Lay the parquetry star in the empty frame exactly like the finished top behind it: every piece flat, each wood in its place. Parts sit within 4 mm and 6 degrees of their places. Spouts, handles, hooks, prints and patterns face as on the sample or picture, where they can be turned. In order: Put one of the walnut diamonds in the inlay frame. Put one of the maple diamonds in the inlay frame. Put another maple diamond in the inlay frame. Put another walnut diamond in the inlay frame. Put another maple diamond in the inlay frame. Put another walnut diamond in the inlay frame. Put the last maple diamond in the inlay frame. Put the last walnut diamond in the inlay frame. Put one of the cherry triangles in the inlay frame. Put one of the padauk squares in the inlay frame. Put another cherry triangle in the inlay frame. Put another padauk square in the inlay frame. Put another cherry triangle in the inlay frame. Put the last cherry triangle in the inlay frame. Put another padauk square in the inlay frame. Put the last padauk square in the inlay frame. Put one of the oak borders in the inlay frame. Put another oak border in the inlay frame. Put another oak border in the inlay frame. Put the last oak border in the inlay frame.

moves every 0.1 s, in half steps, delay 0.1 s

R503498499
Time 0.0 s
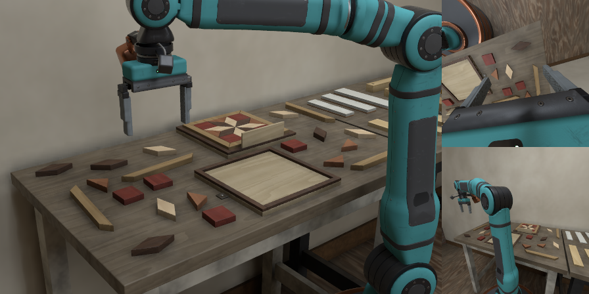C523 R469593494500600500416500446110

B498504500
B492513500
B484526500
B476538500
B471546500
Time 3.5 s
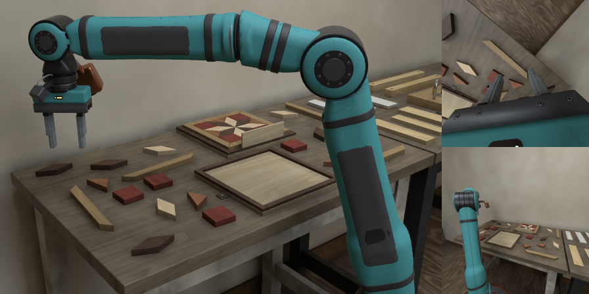C523 R415615525500600500400500504052

R439550634500534500500
R439552634502534501500
R440554632502534501500
R440558632502534501500
R442564629502532501500
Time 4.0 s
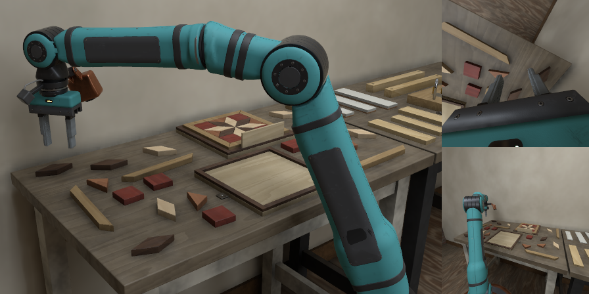C523 R402626551500600499404500527052

R444572626502532501500
R447578618502532501500
R457580594502532501500
R470576566500528500500
R485552535500520500500
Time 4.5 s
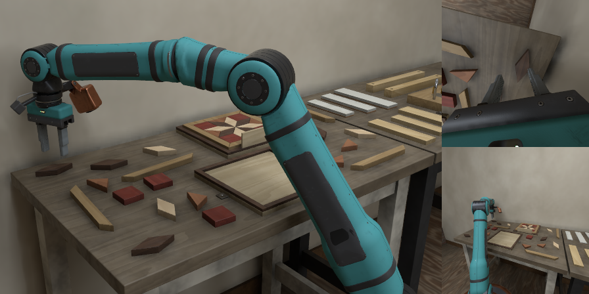C523 R392641573500600500412500547052

hold
R500508507
hold
hold
hold
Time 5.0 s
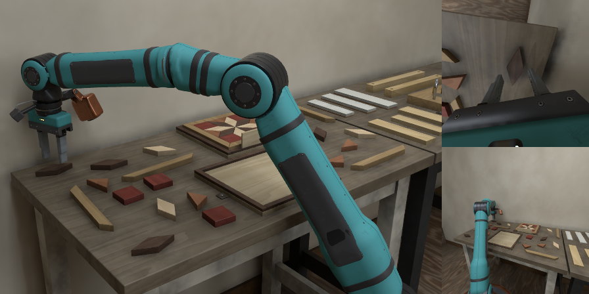C523 R390646577500600500415500553052

hold
hold
R504494498
hold
hold
R504494498
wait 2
R502512501
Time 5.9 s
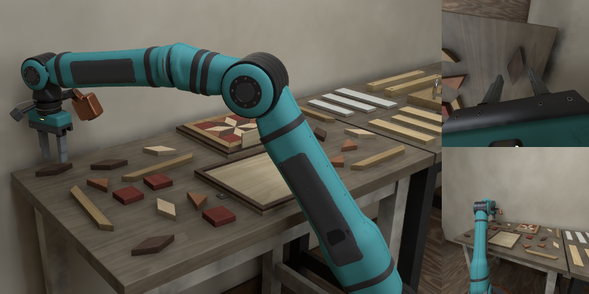C523 R390646576500600500415500553052

R501528503
R501534503
R502530501
R503518499
R503510499
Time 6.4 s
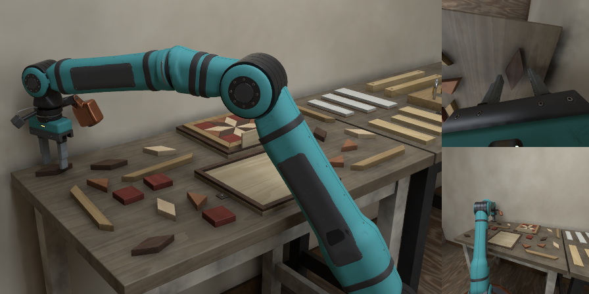C523 R390651577500600500415500553052

hold
R503500499
R503498499502500501460
R503496499502500501460
R503496499500500500460
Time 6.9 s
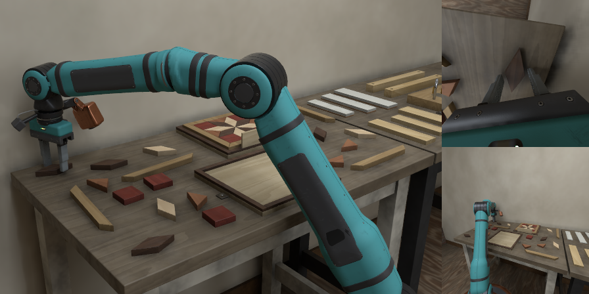C523 R390652577500600500415500553041

R503496499500500500490
R503498499500500500490
R503496499500500500490
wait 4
R503478499
R507458500
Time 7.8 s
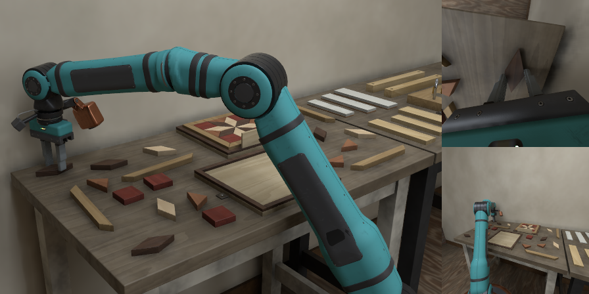C523 R390652577500600500415500553037

R533436500499496502500
R567430500500494500500
R603442499500490500500
R630462497500490500500
R644482497500488500500
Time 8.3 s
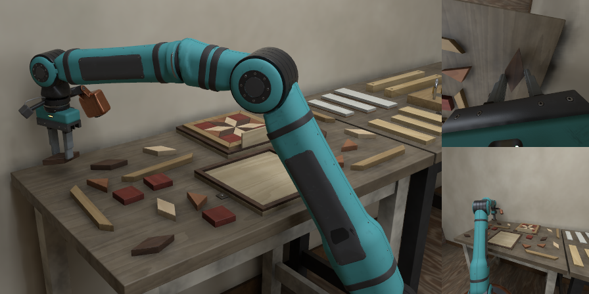C523 R398642577500600500414500550037

R653492497500488500500
R655496499500488500500
R655496499500488500500
R655496499501488498500
R656496497501486498500
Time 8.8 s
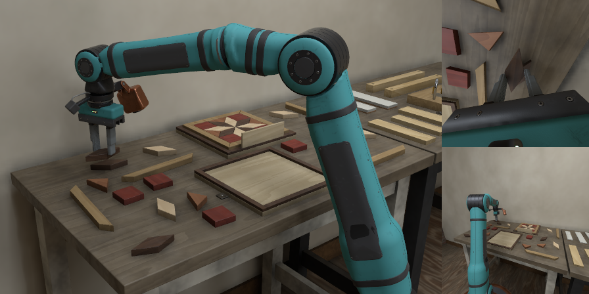C523 R423641577500600500410500544037

R656496497501486498500
R656498497500486500500
R655498499500488500500
R655498499500488500500
R655498499501488498500
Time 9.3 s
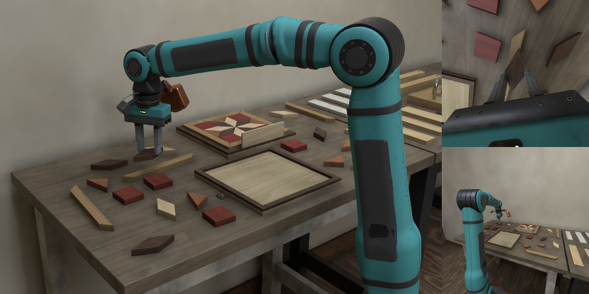C523 R455641577499600500406500535037

R655496499501488498500
R656496497501488498500
R656496497500488500500
R656498497500488500500
R653498497500486500500
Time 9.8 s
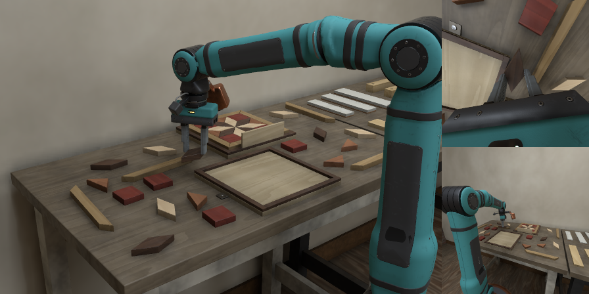C523 R482641577500600500404500528037

R653498497501486498500
R653498497501488498500
R653500497501488498500
R650502498501488498500
R631508498501488498500
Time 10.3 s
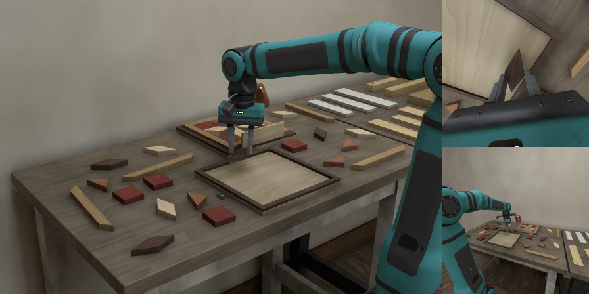C523 R515641576499600500402499519037

R607512499501490498500
R569510499501492498500
hold
hold
hold
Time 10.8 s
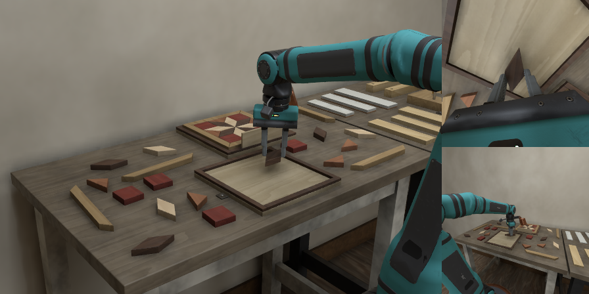C523 R534643576500600500401500513037

hold
hold
hold
R499500497
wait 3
R502512501
R502524501
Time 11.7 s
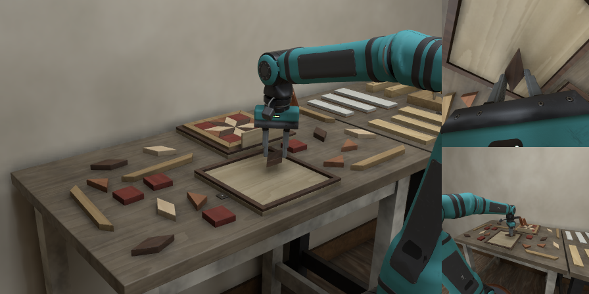C523 R534643576500600500401500512037

R503530499
R502528497500500500507
R503520495
R502514494
hold
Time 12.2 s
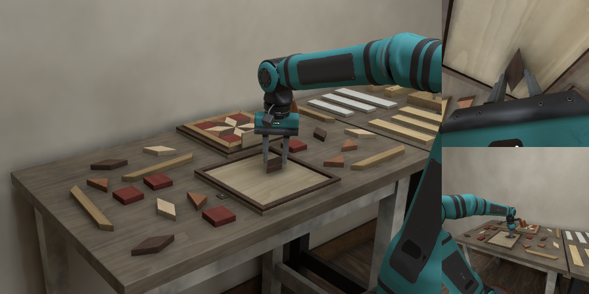C523 R534648576500600500401500512038

hold
R501500498
hold
hold
R501500498500500500510
hold
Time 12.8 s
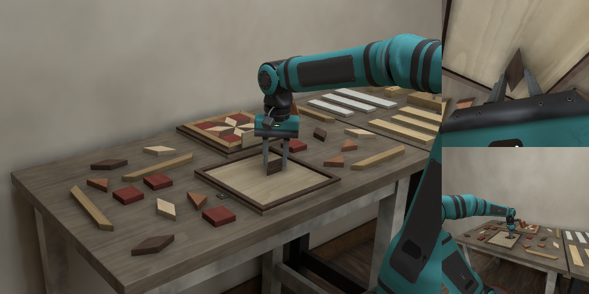C523 R534649576500600500401500512039

R501490498
R501472498
R516456512502496501500
R541452536500488500493
R572458562500478500500
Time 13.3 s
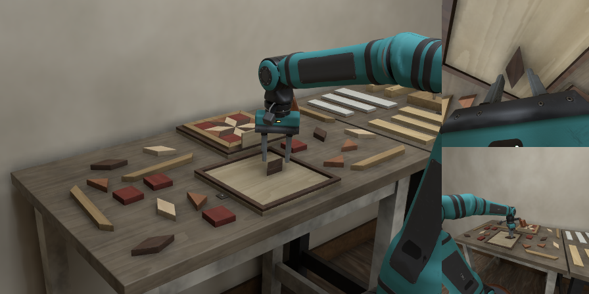C523 R535645577500600500401500511048

R594472583500472500500
R607486593500468500511
R612494599500466500500
R616498602501466498500
R617498603501466498500
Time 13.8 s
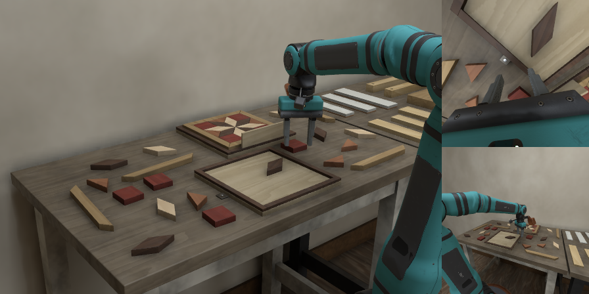C523 R553641593499600499400499492052

R617498603501466498500
R618498601501464498500
R617498603503464499500
R617500600503464499500
R616498602501466498500
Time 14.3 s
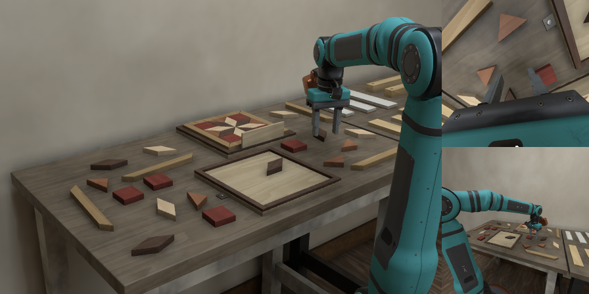C523 R575641613499600500405499469052

R616500602501466498500
R616502602501466498500
R616508602501464498500
R605518592501466498500
R585530575501468498500
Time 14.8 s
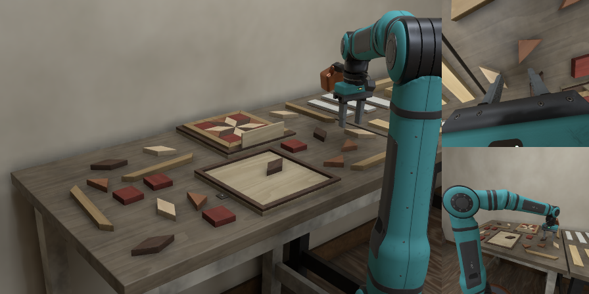C523 R595642631499600500413499450052

R559530549501474498500
R533520526
hold
hold
hold
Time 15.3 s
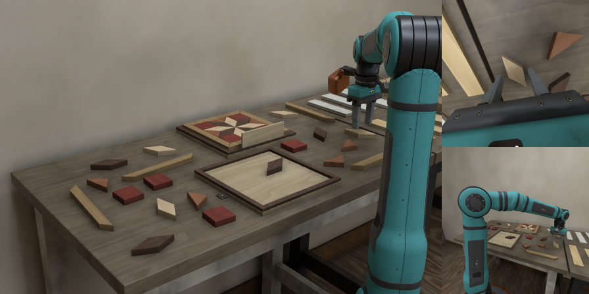C523 R606646642500600500422500437052

hold
hold
hold
hold
R498498496
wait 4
R499508497
R501520498
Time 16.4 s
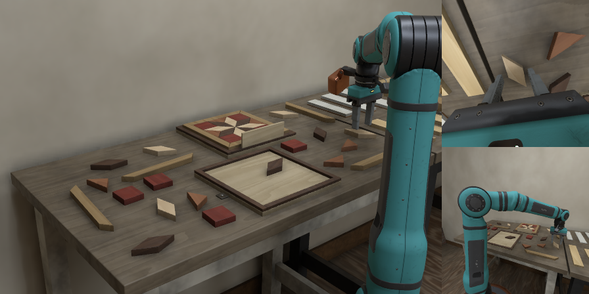C523 R606647642500600500422500437052

R501528498
R502526497
R499518497
R499510497
hold
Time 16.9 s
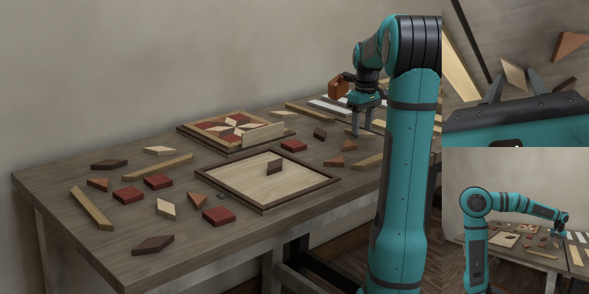C523 R607651642500600500422500437052

hold
hold
R499498497500502500460
R499498497500502500460
R499498497500500500460
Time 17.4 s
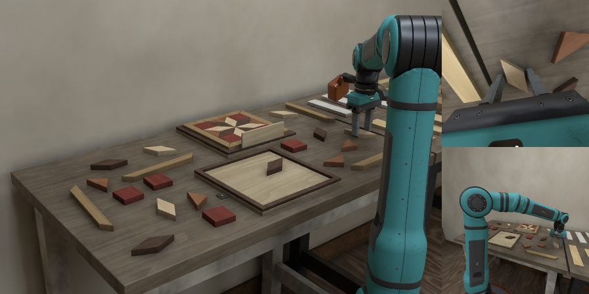C523 R607652642500600500422500437049

R499496497500500500490
R499496497500500500490
R499496497502500501490
hold
hold
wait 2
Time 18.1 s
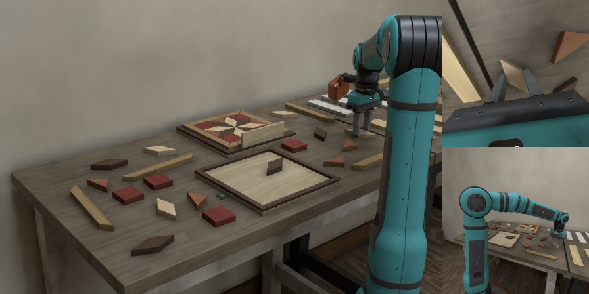C523 R606652642500600500422500437037

hold
R499478497
R497458493500498500500
R479438473500492500500
R457432449500484500500
R433444419500476500500
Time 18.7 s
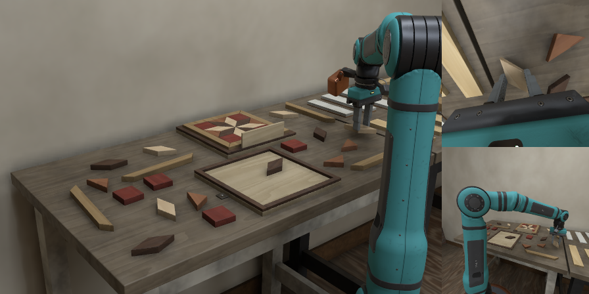C523 R605646640499600500423500436037

R414464401500472500500
R404482387500468500500
R400492382500468500500
R396496380500468500500
R396498380499468502500
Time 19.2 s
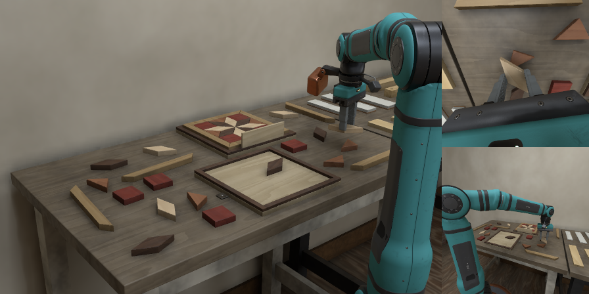C523 R589640621500600501437501422037

R396498380499466502500
R396498380499466502500
R397498378499466502500
R397498378499468502500
R399500379499468502500
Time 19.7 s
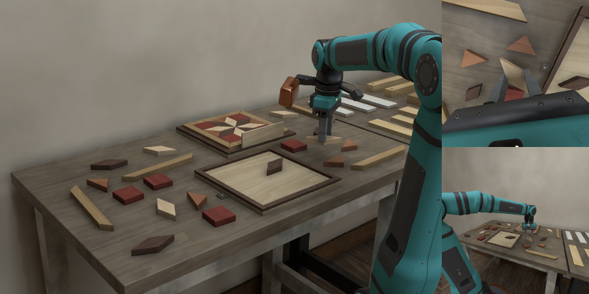C523 R569640598501600501456501410037

R398500381499468502500
R398502381499466502500
R400502382499466502500
R413508395499468502500
R430512416499472502500
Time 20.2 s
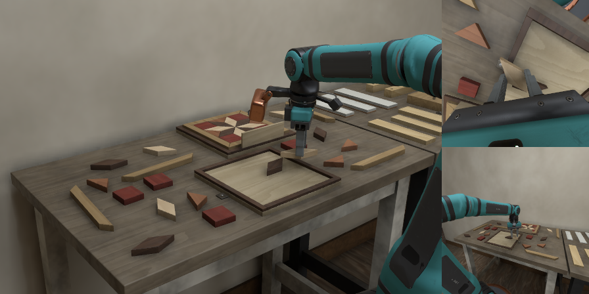C523 R549641575501600501477501403037

R454512445
R476508471499490502500
hold
R498500496
hold
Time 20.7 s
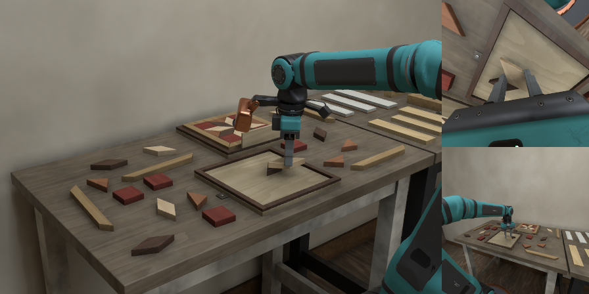C523 R542643566500600500487500401037

hold
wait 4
R503512499
R503526499
R502532501
R499530502500500500507
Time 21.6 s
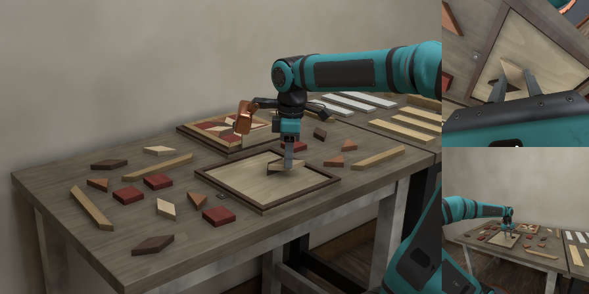C523 R542645567500600500488500401037

R497520501
R497514501
hold
hold
hold
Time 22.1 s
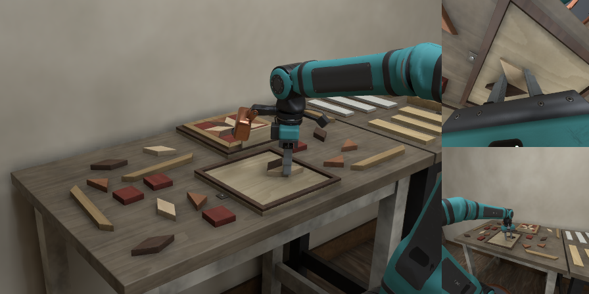C523 R541649567500600500488500401038

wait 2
R501498498500500500510
hold
R501490498
R501472498
R508458517500498500500
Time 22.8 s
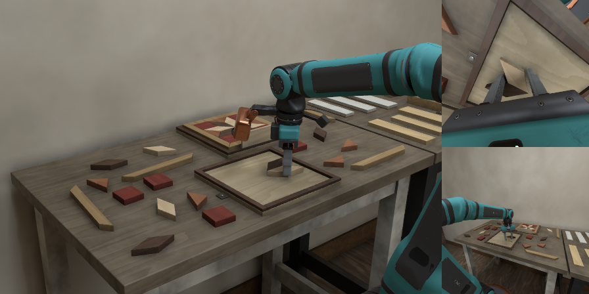C523 R541649567500600500488500401048

R523452550500496500493
R534460588500494500500
R544474618500490500500
R547486636500490500511
R546494645500488500500
